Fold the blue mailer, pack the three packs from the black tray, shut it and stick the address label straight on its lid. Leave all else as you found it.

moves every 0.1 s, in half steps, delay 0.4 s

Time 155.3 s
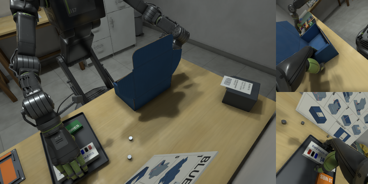C544 R442633306500600500559500420072t515503624i521590625m504590625r487591622l473591609e380591384 L521635414498600496577504564003t516454621i521436625m504436624r488435621l472422609e515585497

R500498500l500495501
Ri500495500m500495500r500495500l500496500
R500498502t500505500i500495500m500495500r500495500l499501499
Rt500504500i500495500m500495500r500495500l499503498
Rt500504500i500495500m500495500r500495500l499507498
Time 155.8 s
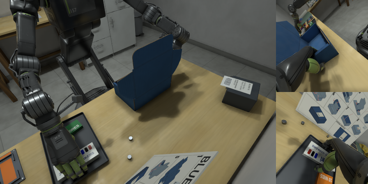C544 R442633306500600500559500420064t515507624i521586625m504587625r487587622l473585610e380591384 L521635414498600496577504564003t516454621i521436625m504436624r488435621l472422609e515584497

Rt500504500i500495500m500495500r500495500l499508498
Rt500499500i500495500m500495500r500495500
Rt500504500i500499500m499500500r500495500
Rt500510499i500497500m500500499r500497500
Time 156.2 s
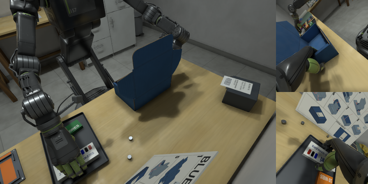C544 R442633306500600500559500420055t515512624i521581625m504581625r488582622l474583611e380591384 L521635414498600496577504564003t516454621i521436625m504436624r488435621l472422609e515584497

Rt501518498i500496499m500500499r500499500
Ri500494499m500497499
Rt500516498i500492499m500495500
Rt499514498i500491499
